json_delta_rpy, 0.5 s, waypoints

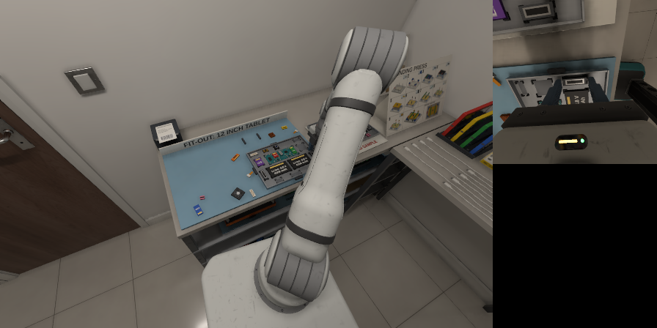R 468 -334 38, 0 0 -100, -99 -13 0, 52. Base. Head -17 52. Camera -3 127 697, 59 -18 -78, -29 -96 0

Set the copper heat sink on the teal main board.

{"arm": {"position": {"x": 138.2, "y": 96.0, "z": 18.3}, "rotation": {"roll": -0.1, "pitch": -0.2, "yaw": 2.0}, "grip": 0.33}, "base": {"forward": 0.1, "left": 0.0, "turn_left": 0.0}}
